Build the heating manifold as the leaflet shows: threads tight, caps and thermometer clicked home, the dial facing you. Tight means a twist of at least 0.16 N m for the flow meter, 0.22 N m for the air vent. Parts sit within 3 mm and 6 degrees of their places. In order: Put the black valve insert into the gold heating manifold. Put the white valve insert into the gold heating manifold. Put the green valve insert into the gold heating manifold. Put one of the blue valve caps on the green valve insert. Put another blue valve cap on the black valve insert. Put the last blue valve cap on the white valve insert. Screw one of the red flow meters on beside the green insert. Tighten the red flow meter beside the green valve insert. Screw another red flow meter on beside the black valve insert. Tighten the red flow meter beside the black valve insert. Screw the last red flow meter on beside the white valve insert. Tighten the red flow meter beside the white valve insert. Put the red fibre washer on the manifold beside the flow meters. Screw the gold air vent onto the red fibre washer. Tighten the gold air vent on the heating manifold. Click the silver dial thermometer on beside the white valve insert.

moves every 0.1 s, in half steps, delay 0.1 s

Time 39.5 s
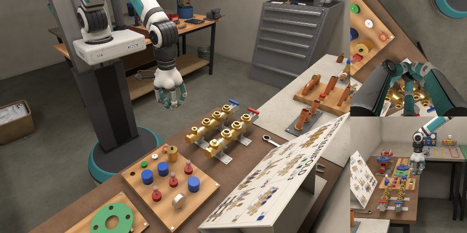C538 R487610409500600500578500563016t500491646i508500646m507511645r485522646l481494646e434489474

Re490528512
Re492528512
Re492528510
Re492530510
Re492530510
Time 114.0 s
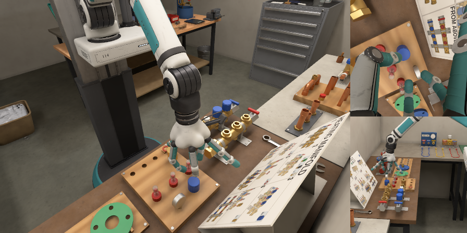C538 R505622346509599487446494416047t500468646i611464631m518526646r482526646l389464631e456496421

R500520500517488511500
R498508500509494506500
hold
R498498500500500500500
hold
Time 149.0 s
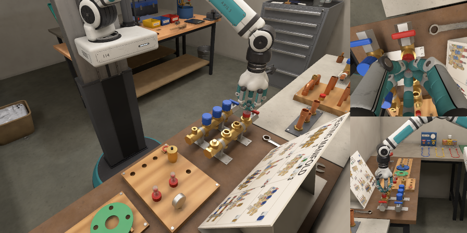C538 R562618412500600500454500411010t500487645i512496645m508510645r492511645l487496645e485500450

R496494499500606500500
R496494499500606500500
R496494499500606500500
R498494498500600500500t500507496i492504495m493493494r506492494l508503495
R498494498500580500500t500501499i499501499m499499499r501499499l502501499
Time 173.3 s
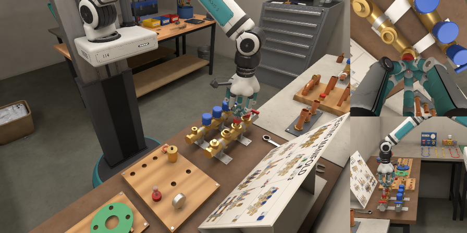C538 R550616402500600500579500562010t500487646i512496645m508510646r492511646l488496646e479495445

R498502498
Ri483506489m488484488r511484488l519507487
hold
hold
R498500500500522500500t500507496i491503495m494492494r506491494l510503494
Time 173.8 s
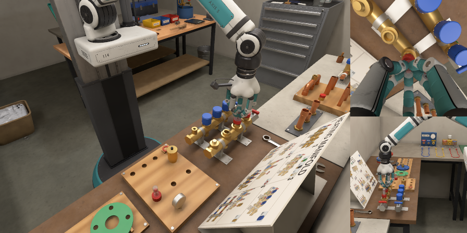C538 R550617401500600500579500562010t500487646i512496645m507510646r492511646l487496646e479495445

R498500500500550500500t500499500i499500500m500499500r500499500l501500500
R498502500500576498500t500501500i499500500m499500500r500499500l501500500
R496502501500594498500t500501500i499501500m499500500r500499500l501500500
R496502501500604500500
R498500500500606500500
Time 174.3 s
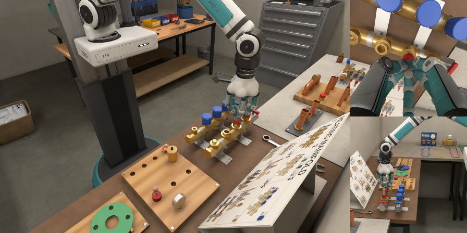C538 R550617401500600500600500505013t500485647i513494646m509511647r492512647l486496647e479495445

R498500500500606500500t500502499i498502499m498499499r501498499l502500499
R496498501502604500500m498498499
R496498501502604498500i498502498r501497498l503500498
R498498500500604498500t500502498m497498498
R498498500500604500500t500503498i498502498
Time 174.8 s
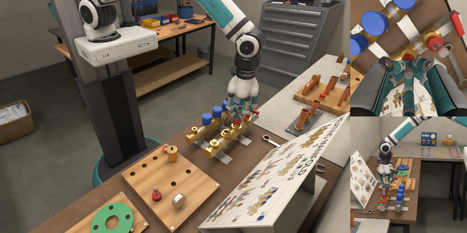C538 R550618401501600500559500419013t500486647i513495646m509511647r492512647l486496647e479495445

R498498500500604500500i497503498m496498498r501496498l503500498
R496498501500604500500l504500499
R496496501500604500500i497503498m496497498
R496496501500604500500t500503499r501495498
R496498501500604500500i496503498m495497498l504500498
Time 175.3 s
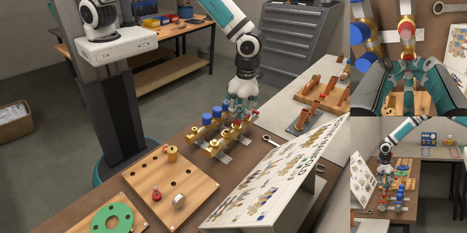C538 R551618401500600500465500406013t500486646i513495646m509511647r492512647l486496647e479496445

R496498501500604498500t500504499l505500498
R496498501500604498500t500504498m495496497
R496498501500604500500m495496497r502494498
R496498501502604500500i495504497r502494497l505500497
R498498500500600500500t500502498i497503497m495498497r501496497l503499497
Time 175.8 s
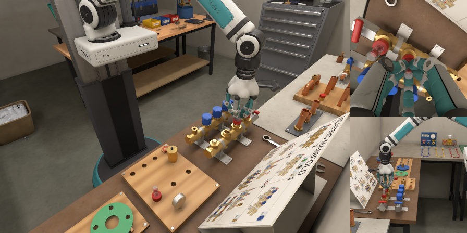C538 R551618401500600500403500477012t500486647i513495646m509511647r492511647l486496647e479496445

R498498500500582500500t500498498i501502497m498501497r499499497l499498497
R498496502500554500500t500495499i504501498m501504497r497502498l496497498
R498496500500506498500t500494499i506500499m502505497r497503498l495498498
R498496500500458498500t500495501i506499501m503505499r497504500l495499501
R496496501500424500500i504498502m503503502r498504502
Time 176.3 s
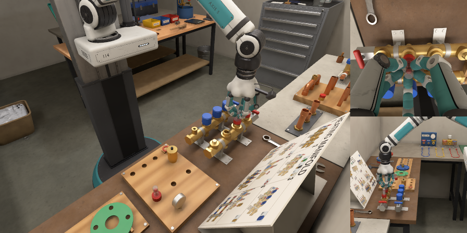C538 R551618401500600500402500519020t500480645i517496644m509515644r489513644l483493644e479496445

R498498500500404500500i501498502m503501503r499503502l498501502
R498498498500396500500t500500501
R496498499500396500500i500499501r500501501
R496496501500396500500
R498498500500396500500
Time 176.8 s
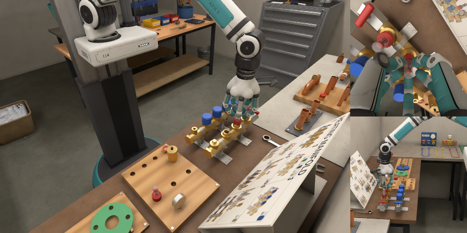C538 R550618401500600500425500434026t500479647i520494646m512517647r487517646l480494646e479496445

R498498500500396500500
R498498500500394498500
R498496500500394498500
R496498501500396500500
R496498501500396500500
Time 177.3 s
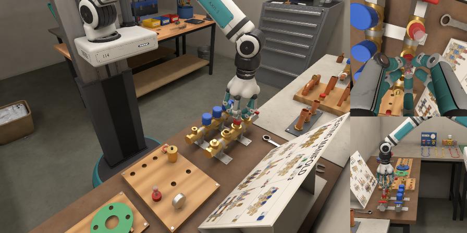C538 R551617401500600500514500401026t500479647i520493647m512517647r487517647l480494646e479495445

R498498500500396500500
R498498500500396500500
R496498501500396500500
R496496501500396500500
R498496500498394500500
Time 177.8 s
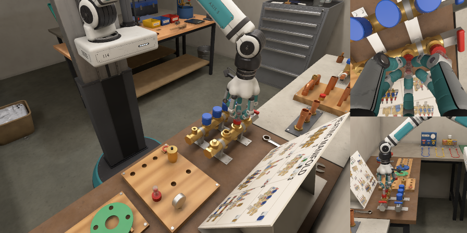C538 R550618401500600500590500457026t500479647i520493647m512517647r487517647l480494646e479496445

R498498500498394500500
R498498500500396500500
R496498501500396500500
R496498501500396500500
R498498500500396500500
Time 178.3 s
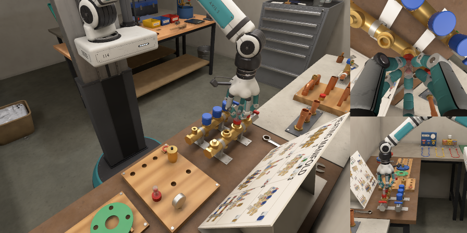C538 R550618401500600500585500552026t500479647i520493647m512517647r487517647l480494646e479496445

R498498500500396500500
R498498500500394500500
R496496501500394500500
R496496501500396500500
R498498500500396498500
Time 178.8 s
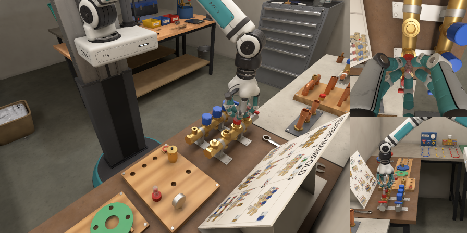C538 R551618401500600500503500600026t500479647i520493647m512517647r487517647l480494646e480496445

R498498500500396498500t500501500i499500500m499499500r501499500l501500500
R496498499500412500500t500505500i496501500m497497500r503496500l504501500
R496498499500434500500t500505500i495502500m497496500
R498498500500462500500t500505500i495502500m497496500r503495500l505501500
R498496500500486500500t500502499i498501499m499498499r502498499l502500499
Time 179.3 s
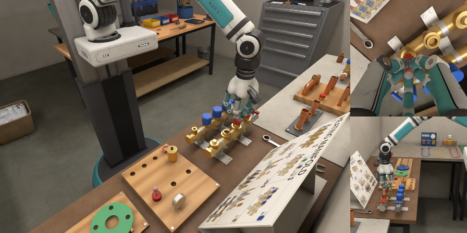C538 R551618401500600500431500572018t500483647i517495647m510514647r490514647l483495647e479496445

Rt500506497i493502496m495494496r505493496l507502496
R496498501t500501500i498501500m499499500r501499500l502501500
R496498501500502500500t500503499i496501499m497496498r504496498l504502499
R498498500500520500500t500508496i490503494m493491494r507490493l509503495
R498498500500542500500t500511494i485505491m491487491r510486490l514505491
R498498500500568500500t500509495i488504493m492489493r508488492l512504493
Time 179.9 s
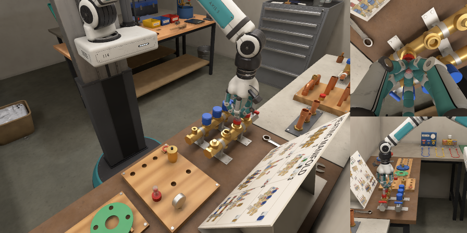C538 R551618401500600500433500574012t500486646i513495646m508511646r492511646l487496646e480496445

R498498500500592498500t500508496i490504494m492491494r507490493l510503495
R496496501500602498500t500507496l509502495
R496498501500604500500i491504494m493492494r506491494
R498498500500606500500i492504495m493493494l508502495
R498498500500606500500t500506496r505491494
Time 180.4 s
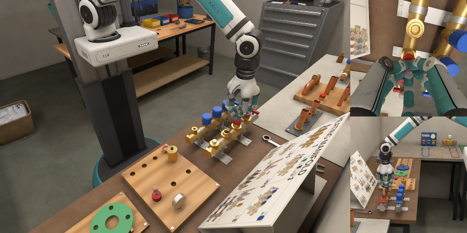C538 R551618401500600500510500600011t500487646i513495645m509511646r492511646l487496645e479496445

R496498501500604500500
R496496501500604500500t500507496i491505494r506490494l509502495
R498496500502606500500t500510495i488506492m491490492r508488492l513503493
R498496500502606500500t500511494i486507491m490488491r509487490l514503491
R498496500500604500500
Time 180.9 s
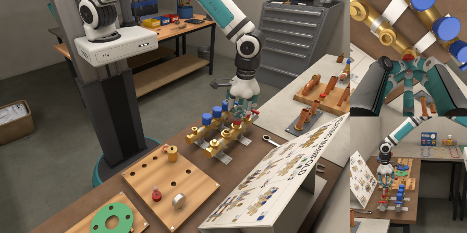C538 R551618401500600500589500546011t500486646i513495645m508511645r492511646l487496645e479496445

R498496500500604500500t500510494i487506492m490489492r508487491l513503492
R498496500500604498500m490490492r508488492
R498496500500604498500
R498496500500606500500
R498496500500606500500
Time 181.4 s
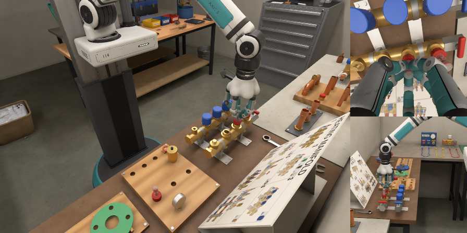C538 R550618401500600500587500451010t500487646i513496645m508511645r492511646l488496645e479496445

R498496500500604500500
R498496500500604500500t500509495i488506493l512503493
R498496500500606500500
R498496500500606498500m491490493
R498496500500604498500i489506493r508488492
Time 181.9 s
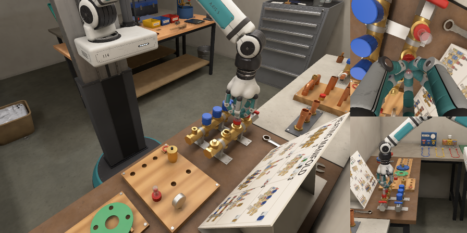C538 R551618401500600500507500400011t500487646i513496645m508511645r492511646l487496645e480496445

R498496500500604500500
R498496500500604500500
R498496500500606498500t500508495i490506493m492491493r507489492l511502493
R498496500500606498500l511502494
R498496500500604500500t500508496
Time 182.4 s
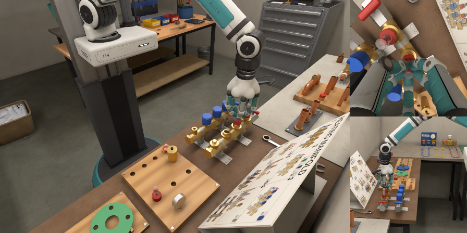C538 R551618401500600500420500440011t500487646i513496645m508511646r492511646l487496645e480496445

R498496500500604500500i489506493l512502493
R496496501500594498500t500504498i494503497m495495497r504494497l506501497
R496496501500574498500t500500499i499500500m500499500r500499500l501500500
Rt500499500i501500500m500501500r500501500l499500500
R498498500500486500500m500501499r500500499
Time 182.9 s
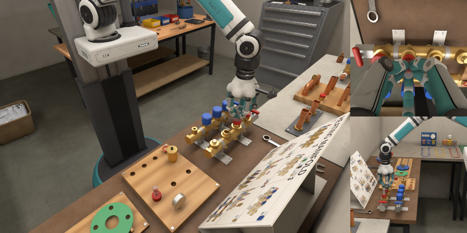C538 R551618401500600500403501523012t500486646i513495646m509511646r491512646l487496646e479495445

R498498500500444500500t500499499i501500499m500501499r499500499l499499499
R496498501500414500500r499501499
R496498501500400500500t500496500i504499500m502503500r498503500l496499500
R496498501500396500500i503499500l497499500
R498498500500394500500m502503500r498503500
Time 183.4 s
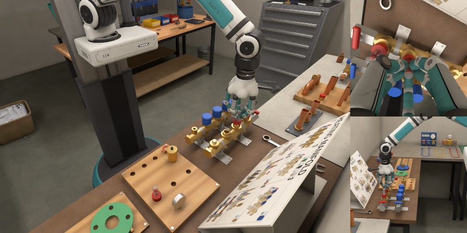C538 R551618401500600500405500470017t500484645i515495645m509513646r490513646l485495645e479496445

R498498500500396500500t500498501i502499501m502502501l498499501
R496498501500396500500t500498501i502499501r499502500
R496498501500396500500l498500501
R498498500500396500500r500501501
R498498500500394500500
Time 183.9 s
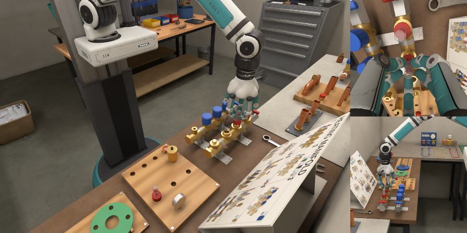C538 R551618401500600500472500404025t500480646i519494646m512517647r488517646l481494646e480496445

R496498501500394500500i501500500
R496496499500396500500
R498496498500396500500
R498498500500396500500
R498498500500396500500
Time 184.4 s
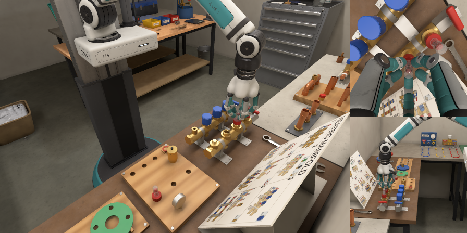C538 R551618401500600500566500424025t500480647i520494646m512517647r488517647l481494646e480496445

R498498500500396498500
R496498501500394498500
R496498501500394500500
R498496500498396500500
R498498500498396500500
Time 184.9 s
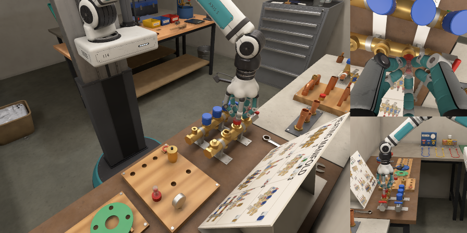C538 R550618401500600500599500514025t500480647i520494646m512517647r488517647l481494646e479496445

R496498501500396500500
R496498501500396500500
R498496500500396500500
R498496500500394500500
R498498500500394500500
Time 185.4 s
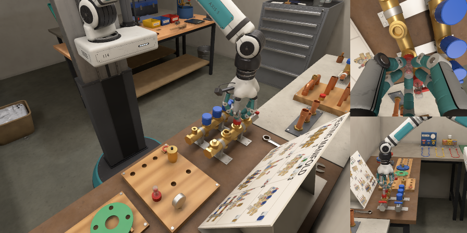C538 R551618401500600500543500590025t500480647i520494646m512517647r488517647l481494646e480496445

R496498501500396500500
R496498501500396498500
R498498500500402498500t500502500i498500501m499498500r502498500l501500501
R498498500500420500500t500505500i496501501m497496500r503496500l504501501
R496498501500444500500t500505500i495501500m497496500r503495500
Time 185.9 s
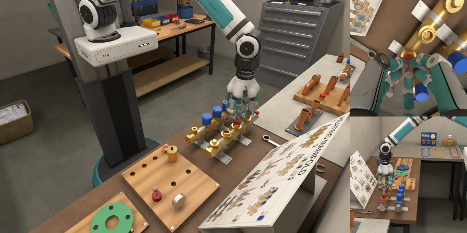C538 R551618401500600500450500586025t500480647i520494647m512516647r488517647l481494646e479496445

R496498501500472500500t500503500m498498500r502497500
Rt500504498i493502497m496495497r504494497l507502497
R498496500t500502500i498501500m499498500r501498500l503501500
Rt500504498i495502497m497496497r503495497l506502497
Rt500508496i490504494m494491494r506491494l510503494
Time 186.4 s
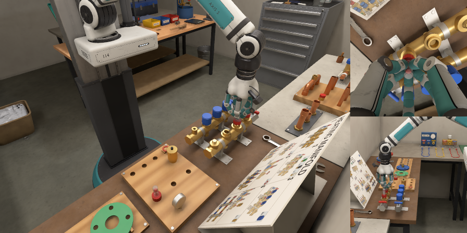C538 R551618401500600500429500570014t500485647i514495647m509512647r491512647l486496647e480496445

Rt500508495i489504493m493490493r507490493l511503493
R498496500500516498500t500507496i491503494m494492495r506492494l509503494
R498496500500540498500i490503495
R498496500500568500500t500507496i489503494m493491494r506490494l510503494
R498496500500590500500t500508495i488504493m492490493r506489493l512502493
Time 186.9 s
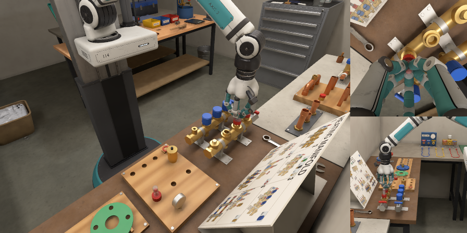C538 R551618401500600500445500584011t500486646i513495646m509511646r493511646l487497645e479496445

R498496500500600500500
R496496501500604500500
R496496501500606500500t500509495i487505492m491490492r507489492
R498496500500604500500t500510495r507488492l513503492
R498496500500604500500i486506492m490489492l514503492
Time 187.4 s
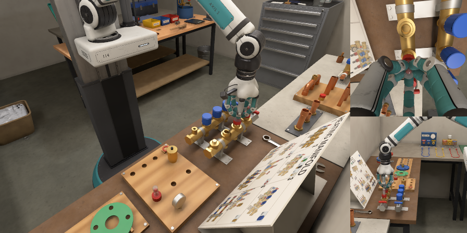C538 R551618401500600500537500593010t500486646i513495646m508510645r493511645l487496645e480496445

R496496501500606500500i486506491
R496496501500606500500i487505492m491490493l513502493
R498496500500604498500t500509495i488505493m492491493r507489493
R498496500500604498500t500508496i489505494m492492494r506490494l512501494
R496496501500606500500i490504494m493492494r505491494l511501494
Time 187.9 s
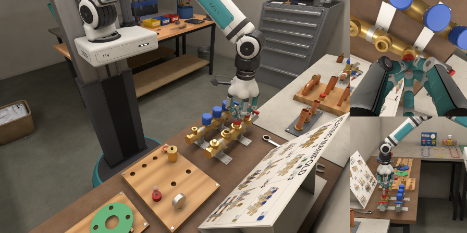C538 R551618401500600500598500520010t500486646i513495646m508510646r493511646l487496646e480496445

R496496501502606500500t500507496m493493494l510501494
R496496501502604500500i491504494m494493495r505492495l510501495
R496496501500604500500t500506496i492504495m494494495r504492495l509500495
R498496500500604500500
R498496500500604500500t500507496i490504494m493493494r505491494l510501494
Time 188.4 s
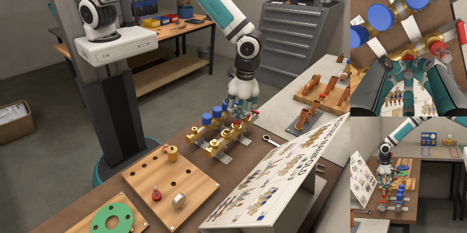C538 R551618401500600500571500429011t500486646i513495646m508511646r492511646l487496646e480496445

R496496501500606500500t500509495i488504493m492491493r507490493l512502493
R496496501500606498500t500510494i487505491m491490492r508488492l514502492
R498496500500604498500t500511494i486505491m491489492
R498496500500604500500l515502491
R498496500500606500500r508487491
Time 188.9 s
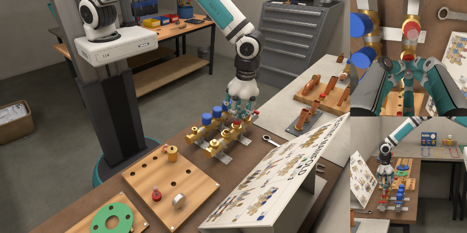C538 R550619401500600500480500402010t500486646i513495645m508511645r492511646l487496646e480496445

R498496500500606500500
R498496500500604498500
R498496500500604498500
R498494500500604500500i487505492r507488492l514502492
R498496500500606500500
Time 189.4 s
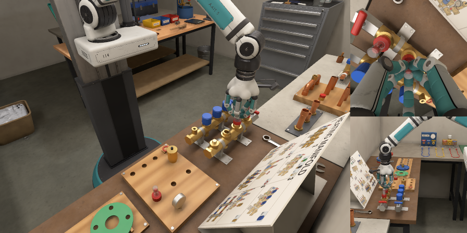C538 R550619401500600500407500464010t500486646i513495645m508511645r492511646l487496645e480496445

R498496500500596500500t500506497i493503496m495494496r504493496l508501496
R498494500500576498500t500501500i499500500m500499500r500499500l501500500
R498496500500540498500t500499500i501500500m500501500r500501500l499500500
R498496500500490500500
R498498500500448500500t500499499i501500499m500500499r499500499l500499499
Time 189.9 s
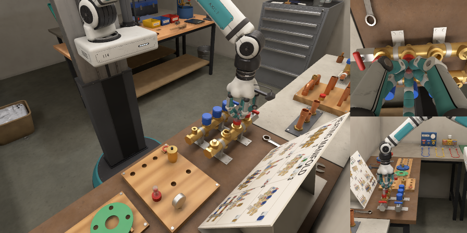C538 R551618401500600500403500525014t500485646i514495646m509512646r492513647l486496646e480496445

R498498500500416500500t500499499m500500499r499500499l499499499
R496496501500400500500t500496500i504498500m503502499r498502499l497498500
R496498501500396500500i503499500r498503499l497499500
R496498501500396500500i502499500r499502500
R496498501500396500500t500498501i502499501m501502501r499502501l498499501
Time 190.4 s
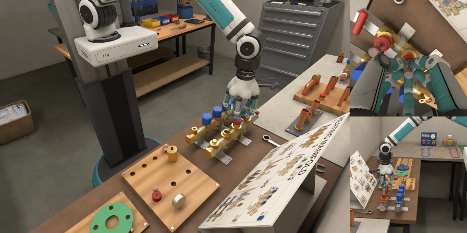C538 R551618401500600500416500445020t500481646i517494645m511514645r489514645l483494646e480496445

R498498500500396500500m501502501r499502501l498499501
R498498500500396500500i502500501m501502501
R496498501500394500500t500499500l498500500
R496498501500394500500
R498498500500396500500l499500500
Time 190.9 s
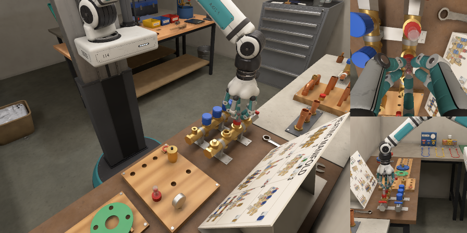C538 R551618401500600500500500400024t500480646i519494646m512516646r488516646l481494646e480496445

R498498500500396500500
R496496501500396500500
R496496501500396500500
R498498498500396500500
R498498500500396500500
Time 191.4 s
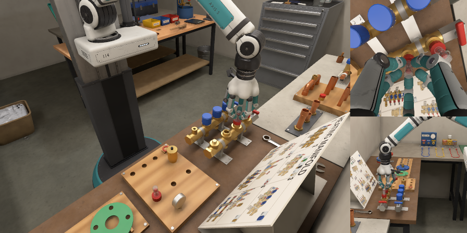C538 R551618401500600500584500445025t500479646i519494646m512516646r488517646l480494646e480496445

R498498500500394500500
R496498501500394500500
R496498501500396500500
R498496500500396500500
R498496500500396500500
